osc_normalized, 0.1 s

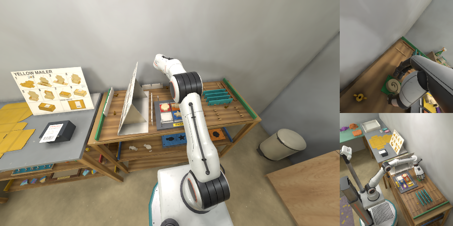R 763 -47 47, 0 0 -100, 6 -100 0, 64, tips 21 24 177, 34 109 178, 9 109 178, -14 57 94, -31 55 85. Base. Camera 19 144 652, 63 -11 -77, -16 -99 0

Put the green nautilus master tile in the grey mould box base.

[0.002, 0.004, -0.006, 0.000, 0.000, 0.000, 0.06, 0.000, 0.000, 0.000, 0.000, 0.000, 0.000, 0.000, 0.000, 0.000, 0.000, 0.000, 0.000, 0.000, 0.000, 0.000, 0.000, 0.000, 0.000]
